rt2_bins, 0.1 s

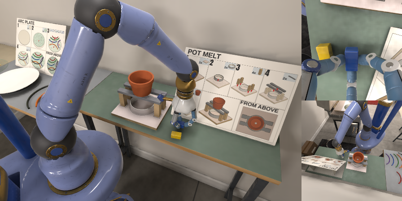R 486 6 32, 0 -1 -100, 98 21 0, 21, tips 0 -19 146, 17 10 146, -15 9 145. Base. Camera 131 -397 606, 36 67 -65, 87 -49 -3

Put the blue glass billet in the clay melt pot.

0 128 129 141 128 128 128 243 128 128 128 128 128 128 128 128 128 128 128 128
